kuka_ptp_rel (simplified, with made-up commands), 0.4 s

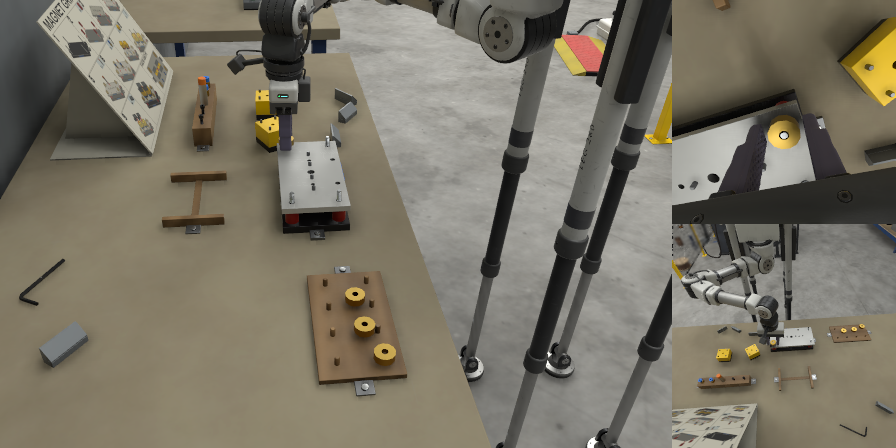R joints 55 93 -85 121 -85 92 -110, 655 37 69, 0 0 -100, -9 -100 0, 35. Torso joints 620. Base. Camera 688 1062 608, -10 -81 -58, -99 11 2

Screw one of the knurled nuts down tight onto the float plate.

GRIP(0.1)
